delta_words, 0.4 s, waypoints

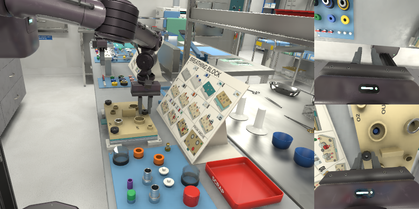R -28 404 849, 0 100 0, -97 0 -22, 25. L -271 300 1197, 0 100 0, 28 0 -96, 27. Base. Camera 1321, 2 40 92, 100 -6 0

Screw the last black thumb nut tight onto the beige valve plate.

R near 1 cw 53 close 25 L right 0 tipaway 0 B500500500
